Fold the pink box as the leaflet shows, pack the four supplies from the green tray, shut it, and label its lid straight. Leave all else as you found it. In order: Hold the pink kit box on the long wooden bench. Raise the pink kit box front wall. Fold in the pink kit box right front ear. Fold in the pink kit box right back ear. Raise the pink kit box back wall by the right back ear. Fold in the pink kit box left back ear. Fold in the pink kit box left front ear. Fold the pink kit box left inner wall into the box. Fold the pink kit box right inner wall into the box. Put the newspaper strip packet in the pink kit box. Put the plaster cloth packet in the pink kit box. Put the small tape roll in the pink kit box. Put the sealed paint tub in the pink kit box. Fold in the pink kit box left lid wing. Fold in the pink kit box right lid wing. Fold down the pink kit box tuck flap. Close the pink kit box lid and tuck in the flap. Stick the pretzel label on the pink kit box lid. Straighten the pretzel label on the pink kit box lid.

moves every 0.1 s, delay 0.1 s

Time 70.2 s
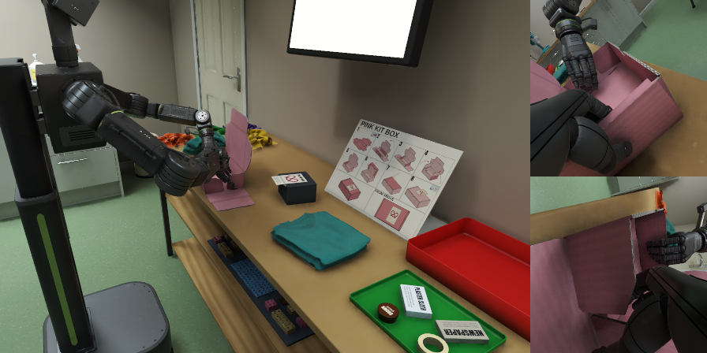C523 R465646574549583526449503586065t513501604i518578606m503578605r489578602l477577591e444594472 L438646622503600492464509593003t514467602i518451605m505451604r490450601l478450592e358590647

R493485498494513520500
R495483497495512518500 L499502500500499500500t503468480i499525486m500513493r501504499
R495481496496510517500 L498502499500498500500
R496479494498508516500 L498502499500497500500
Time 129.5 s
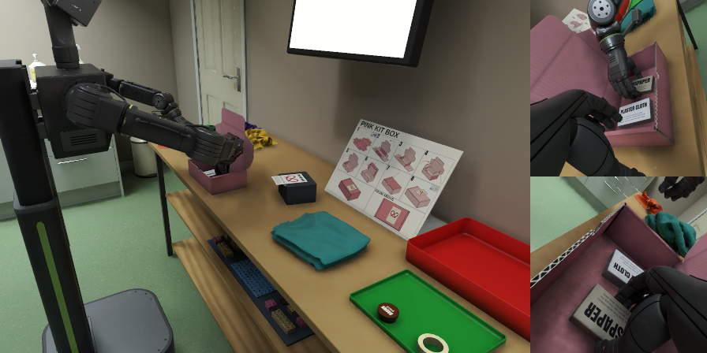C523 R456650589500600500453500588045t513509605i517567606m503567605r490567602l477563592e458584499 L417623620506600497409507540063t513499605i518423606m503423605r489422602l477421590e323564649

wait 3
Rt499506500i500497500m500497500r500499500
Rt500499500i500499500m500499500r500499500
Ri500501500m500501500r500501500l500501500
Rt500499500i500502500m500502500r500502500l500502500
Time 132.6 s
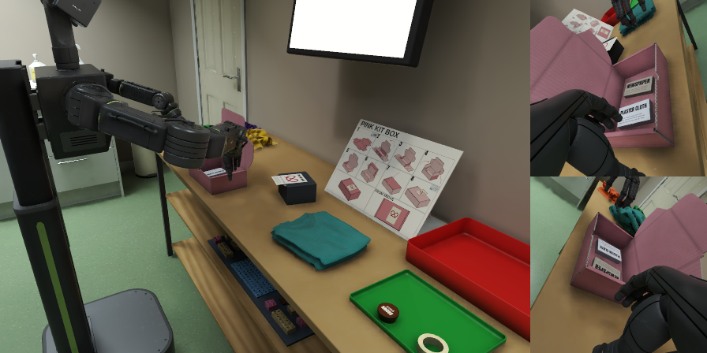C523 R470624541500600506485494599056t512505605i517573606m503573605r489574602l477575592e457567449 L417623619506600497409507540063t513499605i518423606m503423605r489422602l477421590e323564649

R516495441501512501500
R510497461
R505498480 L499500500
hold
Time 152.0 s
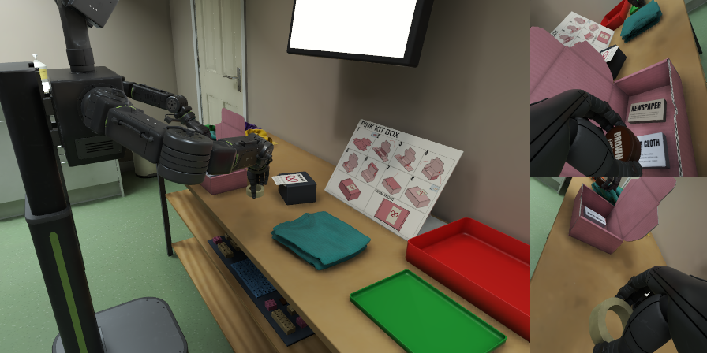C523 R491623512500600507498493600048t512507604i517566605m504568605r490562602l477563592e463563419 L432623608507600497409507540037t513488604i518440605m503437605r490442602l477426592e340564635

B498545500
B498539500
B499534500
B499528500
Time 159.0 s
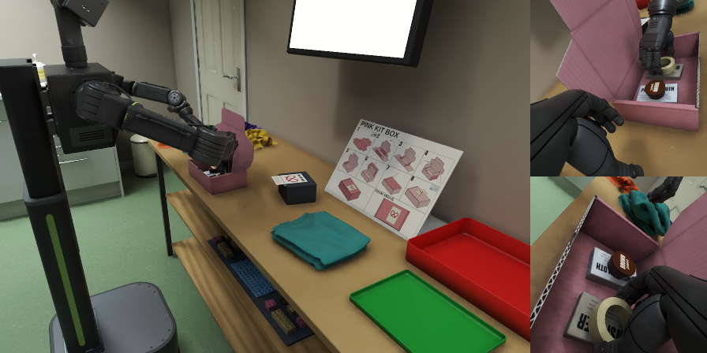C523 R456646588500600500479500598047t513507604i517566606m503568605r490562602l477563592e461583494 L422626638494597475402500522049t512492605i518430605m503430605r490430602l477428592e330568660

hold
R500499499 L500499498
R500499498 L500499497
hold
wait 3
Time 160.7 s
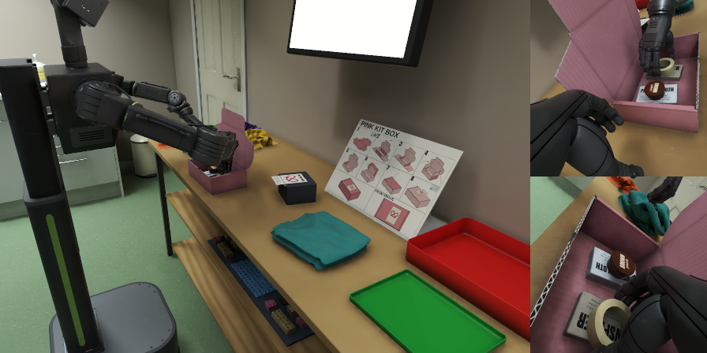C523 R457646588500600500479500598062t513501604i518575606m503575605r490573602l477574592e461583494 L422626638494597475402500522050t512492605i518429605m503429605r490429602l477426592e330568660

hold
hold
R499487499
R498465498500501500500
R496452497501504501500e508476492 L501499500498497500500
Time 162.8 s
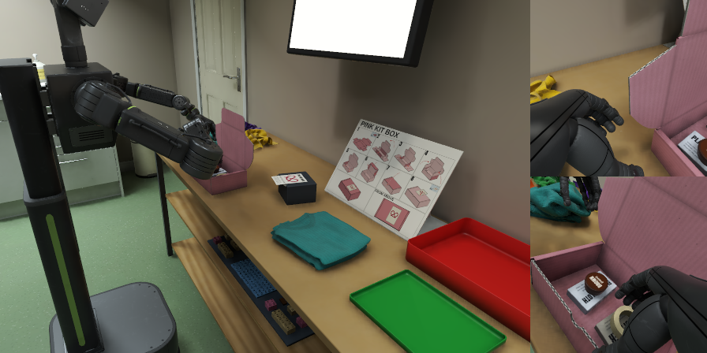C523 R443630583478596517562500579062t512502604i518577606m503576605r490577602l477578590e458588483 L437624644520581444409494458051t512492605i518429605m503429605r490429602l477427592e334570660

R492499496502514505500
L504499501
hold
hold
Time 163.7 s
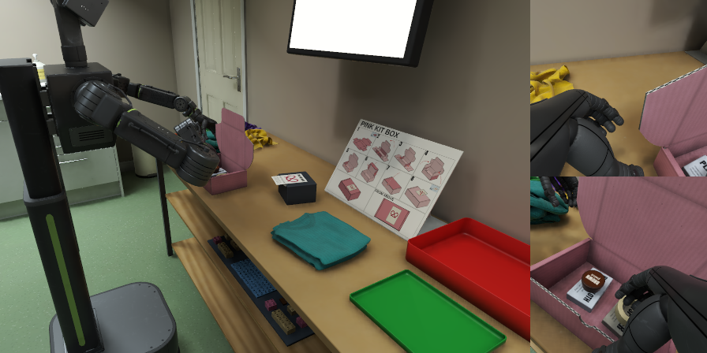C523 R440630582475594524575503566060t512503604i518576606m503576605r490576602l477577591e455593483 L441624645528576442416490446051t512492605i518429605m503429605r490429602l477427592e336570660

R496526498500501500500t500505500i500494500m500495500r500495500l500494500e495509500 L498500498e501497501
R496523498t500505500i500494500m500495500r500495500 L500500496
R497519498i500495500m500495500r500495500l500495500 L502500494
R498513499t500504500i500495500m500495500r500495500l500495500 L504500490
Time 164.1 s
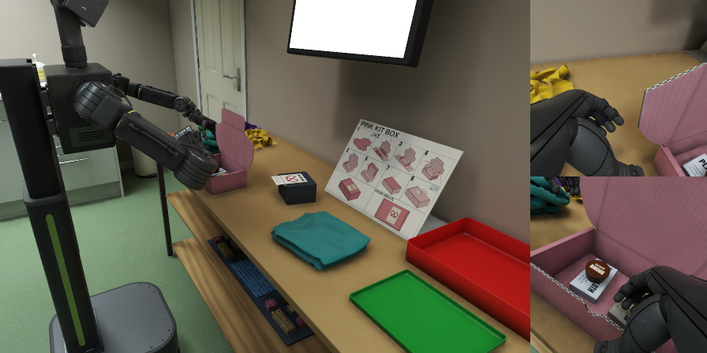C523 R439638581475594524576504565047t512510604i518569605m503569605r490569602l477570592e454596482 L441624645528576442416490446051t512492605i518429605m503429605r490429602l477427592e336569660

R499507499t500504500i500495500m500495500r500495500l500495500 L506500488
R499503499t500504500i500495500m500495500r500495500l500495500 L508500486
Rt500504500i500495500m500495500r500495500l500495500 L509501485
Rt500504500i500495500m500495500r500495500l500495500 L509501484
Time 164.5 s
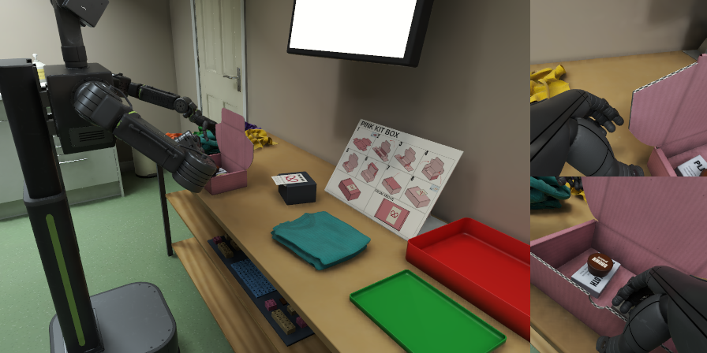C523 R438641581475594524576504565036t513514604i518563605m503563605r490563602l477564592e453597482 L442624642528576442416489446051t512492605i518429605m503429605r490429602l477427592e338570660

Rt500504500i500495500m500495500r500495500l500495500 L509501485
Rt500504500i500495500m500495500r500495500l500495500 L506500488
Rt500504500i500495500m500495500r500495500l500495500
Rt500504500i500495500m500495500r500495500l500495500
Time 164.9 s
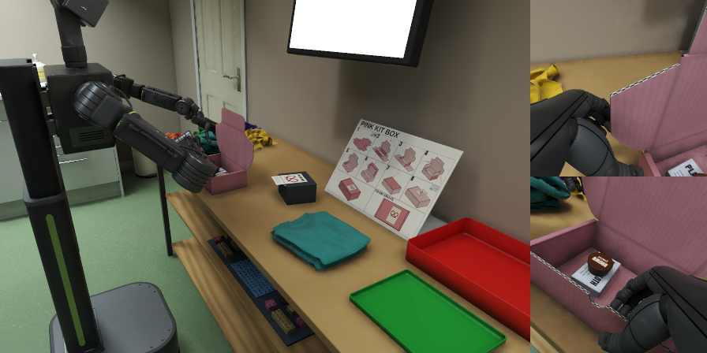C523 R438641581475594524576504565026t513519604i518557605m503556605r490557602l477558592e453597482 L445625638528576442416489446051t512492605i518429605m503429605r490429602l477427592e340571660

Rt500505500i500495500m500495500r500495500l500495500
Rt500505500i500495500m500495500r500495500l500495500
Rt500505500i500495500m500495500r500495500l500495500
Rt500505500i500495500m500495500r500495500l500495500
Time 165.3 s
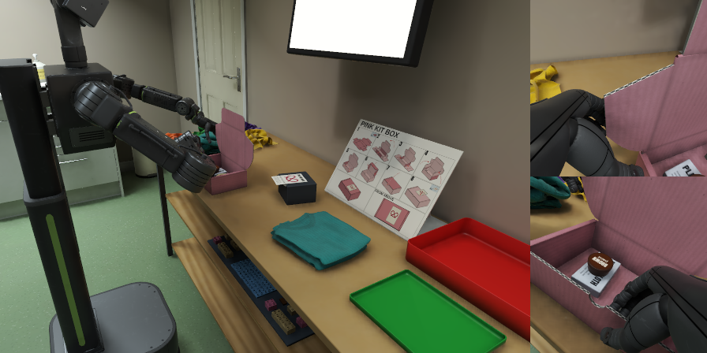C523 R438641581475594524576504565014t513524605i518551605m503550605r490551602l477551592e453597482 L445625637528576442416490446051t512492605i518429605m503429605r490429602l477427592e341571660

Rt500505500i500495500m500495500r500495500l500495500
Rt500505500i500495500m500495500r500495500l500495500
Rt500505500i500495500m500496500r500496500
Rt500505500i500498500
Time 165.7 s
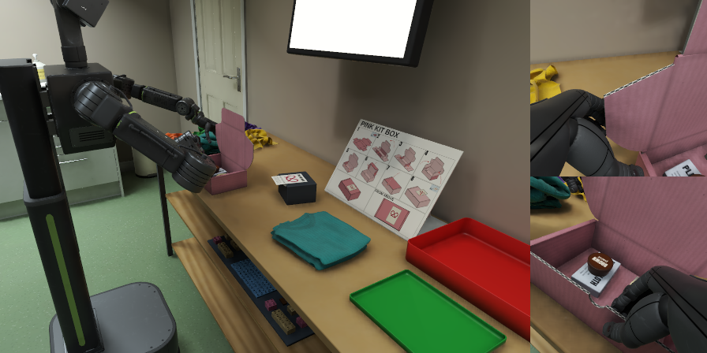C523 R438641581475594524576504565003t513530605i518546606m503544605r490545602l476545592e453597482 L446625637528576442416490446051t512492605i518429605m503429605r490429602l477427592e341571660

Rt500504499i500496499r500496500l501497500
Rt502522490i499487494m501494497r500496500l500496500
Rt505537476i498479488m501489493
Rt507543468i497475485m501487492r502493496l500498500
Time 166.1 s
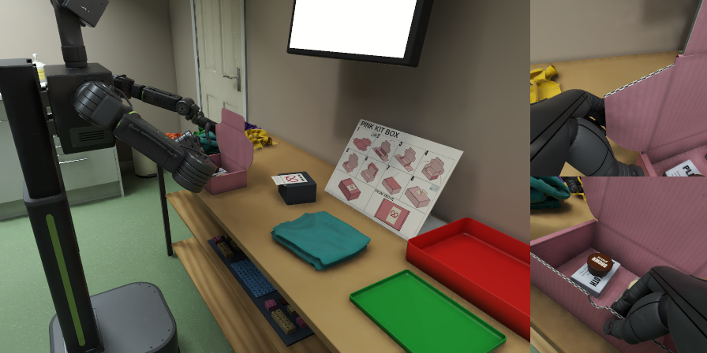C523 R438641581475594524576504565000t513532605i518543606m503542606r489541603l477542592e453597482 L446625637528576442416490446051t512492605i518429605m503429605r490429602l477427592e341571660

Rm500488492r502492496
R500502499t507542469i497473484m500486492
R500505499r501493496
R500507499 L496500498
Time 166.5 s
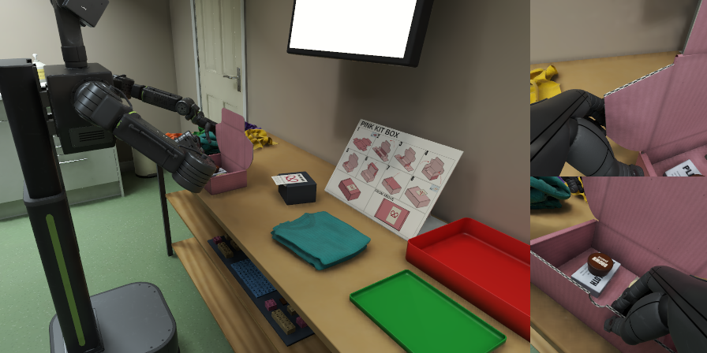C523 R438641581475594524576503565000t514533604i518543606m504542605r490540603l476540592e453597482 L445625637528576442416490446051t512492605i518429605m503429605r490429602l477427592e341571660

R499509499 L492500495
R499509499 L484500491
L476501486
L472503480
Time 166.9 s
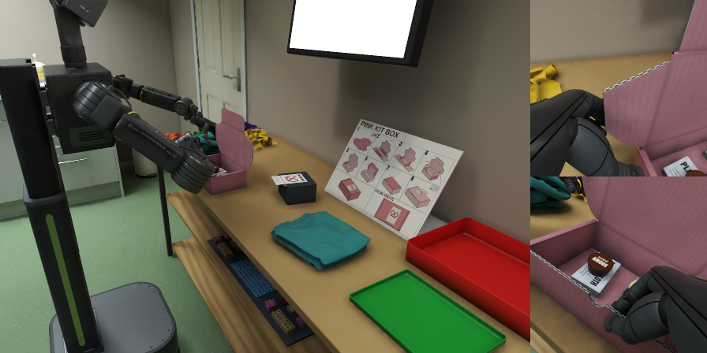C523 R438642581475594525576503565000t514533604i518542606m503541605r490539602l477540592e452597482 L443625636528576442416490446051t512492605i518429605m503429605r490429602l477427592e339571660

L472505474
L479505469
L488504465
Rt506542468r501495497 L499503465i499504500
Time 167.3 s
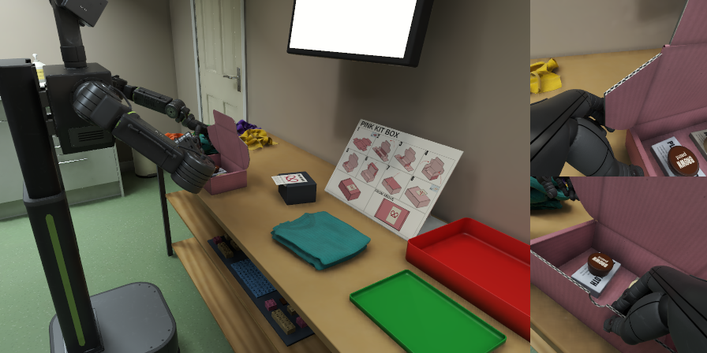C523 R438642581475594525576503565000t514533604i518542605m503541605r490539602l477540592e452597482 L435626630529576442417490446053t512492605i518426605m503429605r490429602l477427592e332572660

L508501469i500505500
L511500477i500506500
L509500486i501506500
L506500492
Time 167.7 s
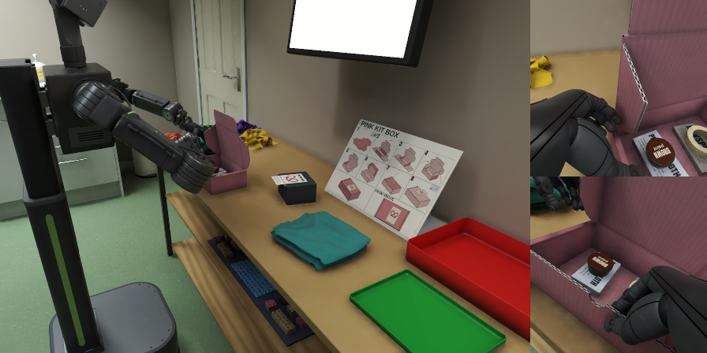C523 R438642581475594525576503565000t514533604i518542606m503541605r490539602l477540592e452597482 L436627621529576442417490445052t512493605i516428605m503429605r490429602l477427592e335575659

Li502503501
Li502501501
hold
L501499498i502499500
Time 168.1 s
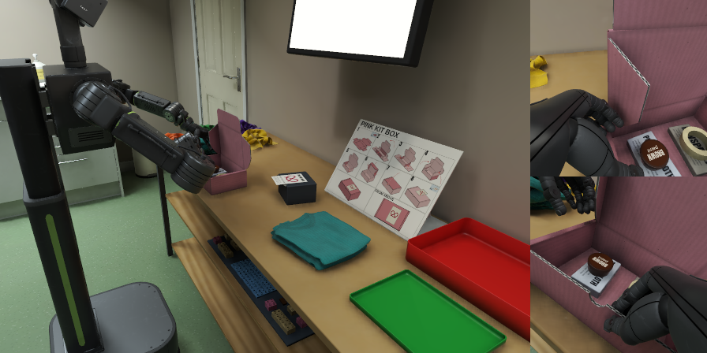C523 R438642581475594525576503565000t514533604i518542606m503541605r490539602l477540592e452597482 L437627619528576442417490446050t512493605i517432606m503429605r490429602l477427592e336576659

hold
Li501499500
Li501499500
Rt504535479i498479489m501490494r501496498 L500499501500501500500t500498500i500503500m500503500r500503500l500503500e501495501
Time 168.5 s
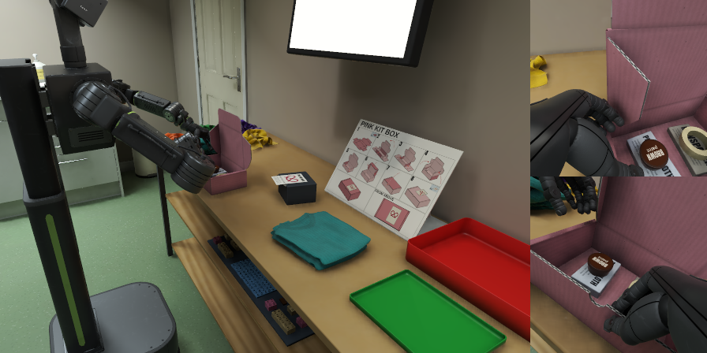C523 R438642581475594525576503565000t514533604i518542606m503541605r490539602l477540592e452597482 L437627619528576442417490446050t512493605i518431606m503429605r490429602l477427592e336576659

R499506499t501513495i499493497m500497498r500499499 L495497510t500496500i500505500m500505500r500505500l500505500e494489503
R499503499t500499500i500501500m500501500r500501500 L489496521m500505500r500505500
R499499499t500499500i500501500m500501500r500501500l500502500 L484495528501501500500t500496500i500502500m500504500r500504500l500504500
R499492499t500499500i500502500m500502500r500502500l500503500 L481494527503502500500t500499500i500501500m501500500
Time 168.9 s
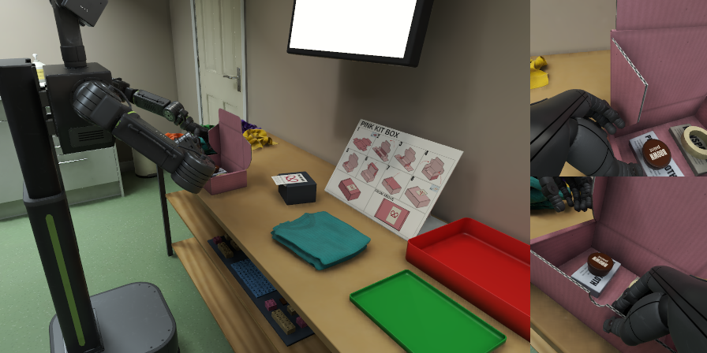C523 R439642581475594524576503565000t514532604i517544606m503542605r490540601l477540592e452597482 L436626621528576442416489446043t512490605i518435606m503433605r490433602l477431592e335574659

R498480498t500499500i500502500m500502500r500503500l499503500 L478496516508504501500t501491499i500505499m500502500
R500470497t499496500i500507500m500507500r500507500l500506500 L476498502513506503500t501481496i500510498m500505499
R505465492500501500500t499489499i500511499m500512500r500513500l500516500 L476501486517507504500t502477495i499511498m500507499
R513466485500502500500t499485500i500515500m500516501r500514500l500519500 L480502475519507504500t499505501i500495501m500499501
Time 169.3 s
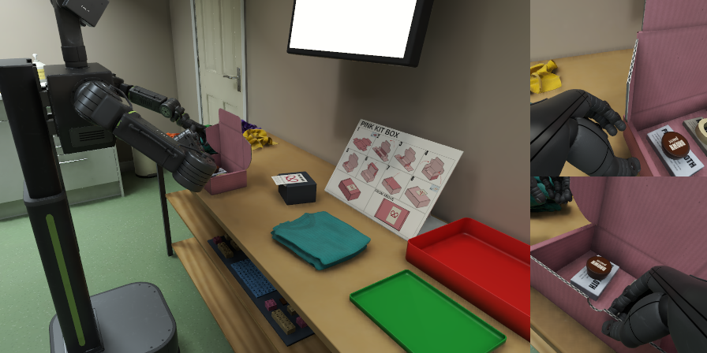C523 R438638581475594524576503565004t514529604i518547606m503545605r490544602l476543592e453596482 L430625628525580446415492449030t513481604i518440605m503436605r490435602l477433592e328570660

R525472474501503501500t499483500i500517500m500518501r500516501l500518500 L486503466519506504500m500497501
R535480463502503502500t499485500i500516500m500516500r500517501l500515500e502470455 L492503461518504503500
R545486454503504503500t499492500l501510500e497466444 L496503457517503503500
R551490451504504503500t500496500r500508500e492464442 L499503456516502503500
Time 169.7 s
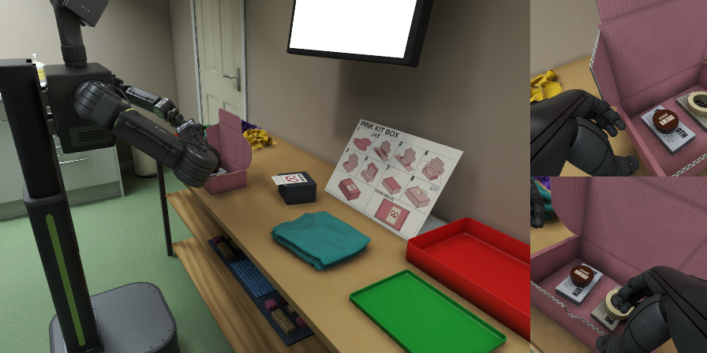C523 R444629575475593525578504563042t513511604i518566606m503566606r490563602l476565592e455590475 L424627620518590461412498453035t512483605i518436606m503436605r490435602l477433592e329571660

R556492456506505505500i500501500l501504499e490467450 L502504456513502503500
R560493467507505506500 L505504458509503502500
R565493483510506509500 L509505459503503502500
R568494497512507512500 L513505462498503502500e537514490
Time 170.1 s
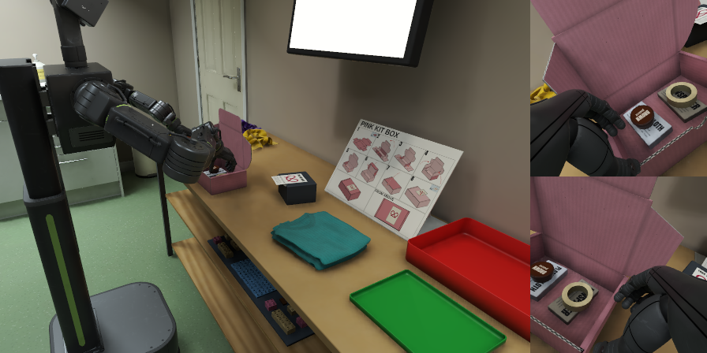C523 R461626562472591531580504560051t513507604i518571605m503571605r490571602l477572592e453579459 L425628607514596475411502455037t512485605i518436606m503436605r490435602l477433592e341577658

R571494509514508514500 L516505463494503502500e535512489
R569494515514508515500 L517505466492503501500e531510489
R552495513511506511500 L512503474
L506502485496501500500
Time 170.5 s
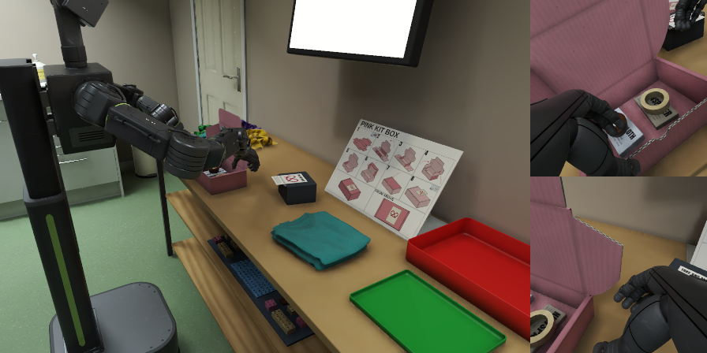C523 R482624563462581544583509555051t513507604i518571605m503571605r490571602l477573591e455577460 L429630596512595471409498458037t512485605i518436606m503436605r490435602l477433592e352581655

R511498504
hold
hold
hold
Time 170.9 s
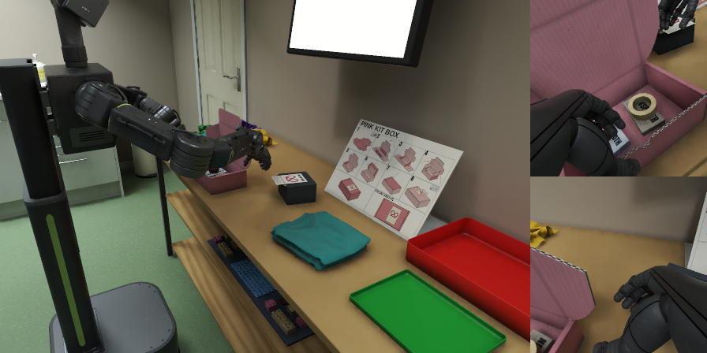C523 R489623566459576550584511553051t513507604i518571605m503571605r490571602l477573591e456578463 L431630592511594467409497459037t512485605i518436606m503436605r490435602l477433592e354583654

hold
hold
R498500501
L499500501
hold
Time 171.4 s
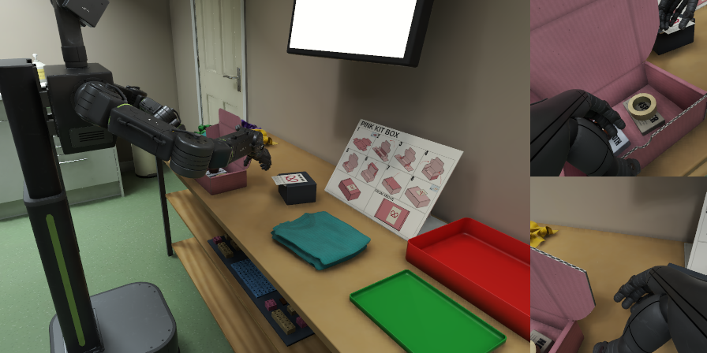C523 R489624566459576550584511553051t513507604i518571605m503571605r490571602l477573591e456578464 L431630592511594467409497459037t512485605i518436606m503436605r490435602l477433592e354583654

L499500501
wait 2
R498499500 L499508501t501493500i500506500m500505500r500505500l500504500
R497499500500501500500 L499517502500501500500
L499524502t500493500i500506500m500505500r500505500l500504500
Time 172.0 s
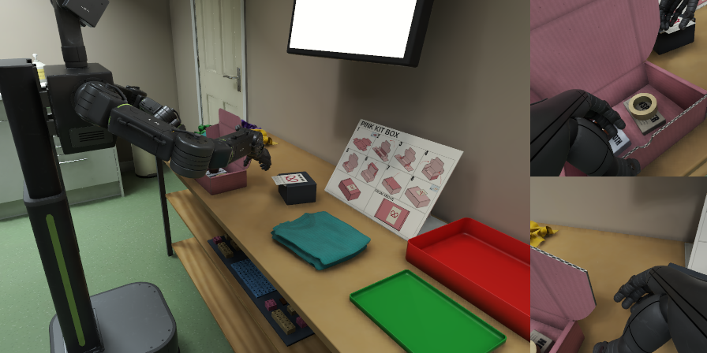C523 R489624566459576550584511553051t513507604i518571605m503571605r490571602l477573591e456578464 L431631592511594467409497459035t512484605i518437606m503437605r490436602l477434592e354583654

R496499501 L499526502t500495500i500506500m500505500r500505500l500504500
R495500502500501500500 L499523502500501500500t500495500i500506500m500505500r500505500l500505500
R494500505 L499519502t500496500i500506500m500505500r500505500l500505500
R493500508500501500500 L499512502t500495500i500506500m500506500r500505500l500505500
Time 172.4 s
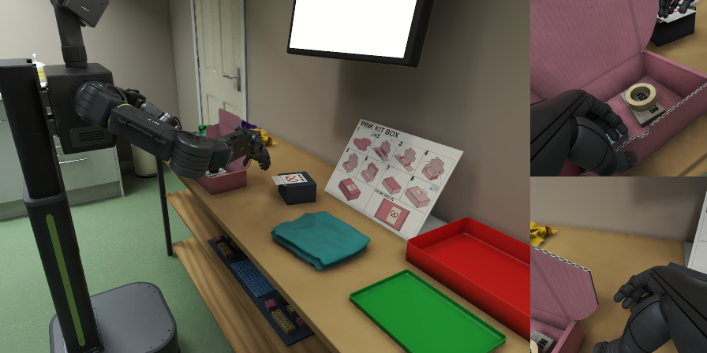C523 R489624566459576550585511552051t513507604i518571605m503571605r490571602l477573591e456578464 L431638593511594467408496460019t513476605i518445606m503444605r490443602l477440592e353586653

R492500512 L498507501t500495500i500506500m500506500r500505500l500505500
R491501514 Lt500495500i500507500m500506500r500505500l500505500
R491501515 Lt500495500i500507500m500506500r500505500l500506500
R490501515 Lt500499500i500506500m500506500r500505500l500506500
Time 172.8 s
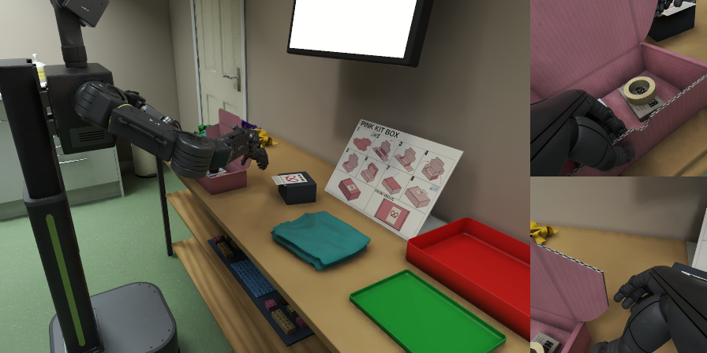C523 R487624569460576551585511551051t513507604i518571605m503571605r490571602l477573591e456579465 L431641593510594467408496461007t513471605i518452606m503451606r490449602l477446592e352587652

R491501514 L500500500m500506499r500505500l500506500
R493501510 Lt501485495i499509497m500503498r500509500l500509500
Lt504468484i498517492m500506496
Lt507457469i497524485m501509493
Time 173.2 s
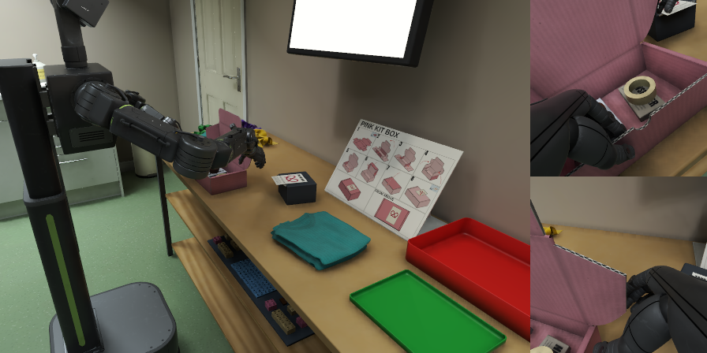C523 R484625574460576551585511551051t513507604i518571605m503571605r490571602l477573591e457581468 L431642593510594467408496461000t513470605i518457606m503457605r490456602l476454592e352587652

Lt507458469i497527484r501507496
R499499500 Li497528483m501511493r502508496l501502500
Lm501511494
Lt506459470i497529483
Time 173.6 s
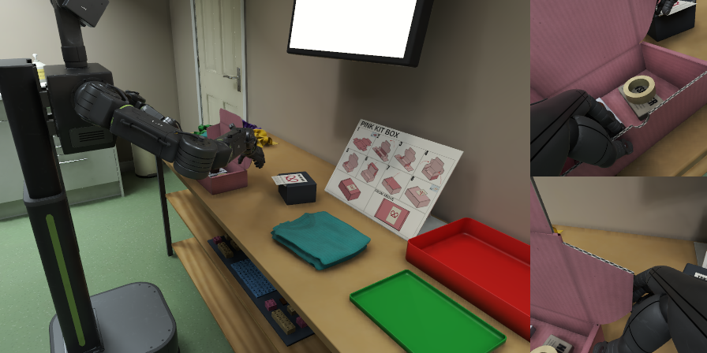C523 R484625574460576551585511551051t513507604i518571605m503571605r490571602l477573591e457581469 L431642593511594467408497461000t514466604i518456606m503457604r489459602l476459592e352588652

hold
hold
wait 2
L499502500
R499499499 L499505500
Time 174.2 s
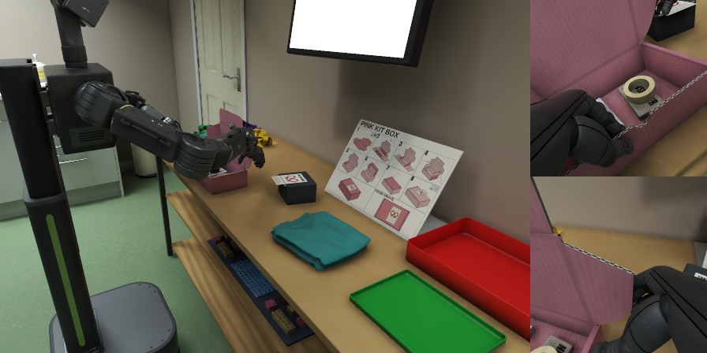C523 R484625574460576551585511551051t513507604i518571605m503571605r490571602l477573591e457581469 L431642593511594467408497461000t514466604i518456606m505457604r490460603l477461592e352588652

R496499497 L499508500
R492500494 L499509500
R484501489
R475503486 L498509500500500501500
